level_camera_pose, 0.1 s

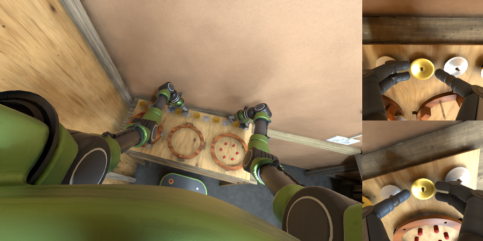R 383 908 417, 0 100 0, 91 0 -41, 44, tips 0 -31 129, 12 30 131, -12 30 131. L -22 909 520, 0 100 -1, 94 0 -33, 44, tips 0 31 129, 12 -30 130, -12 -30 130. Base. Camera 941, 0 90 44, 100 0 0
R596727354500600500591500459044t500500500i500500500m500500500 L495727380500600499594500467044t500500500i500500500m500500500 B500500500

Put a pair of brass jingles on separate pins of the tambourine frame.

R596728354500600500591500459044i500500499m500500499 L495728380500600500594500467044
